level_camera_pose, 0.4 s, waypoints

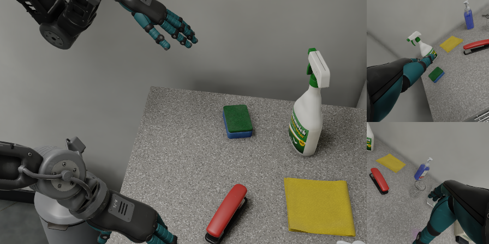R -76 783 456, 0 100 0, 99 0 -15, 96, tips 15 -12 123, 21 106 124, 4 106 125, -13 107 122. L -75 774 982, 0 100 0, -99 0 15, 34, tips 66 -97 78, 27 -140 101, 4 -151 104, -17 -141 101. Camera 1027, 0 73 69, 100 0 0
R481696364500600500599500485096t500500500i500500500m500500500r500500500 L481694496500600500401500515034t500500500i500500500m500500500r500500500

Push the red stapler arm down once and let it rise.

L481694496500600500401500515000t480524511i490573527m500589503r504570510
